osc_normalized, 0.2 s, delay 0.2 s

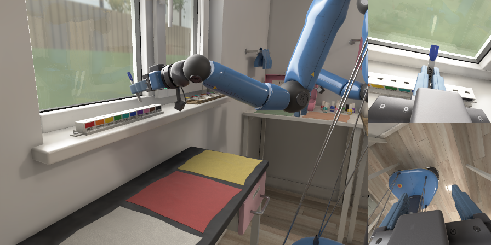R 333 -248 906, 1 5 -100, 6 -100 -5, 87. L 479 649 1083, 92 28 -29, 29 -96 1, 11. Base. Camera -218 1093 1163, 71 -66 -23, -68 -73 0

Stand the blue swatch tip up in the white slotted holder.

[0.000, 0.000, 0.000, 0.000, 0.000, 0.000, -0.85, 0.025, 0.032, -0.017, 0.058, -0.204, -0.001, 0.82, 0.000, 0.000, 0.000]
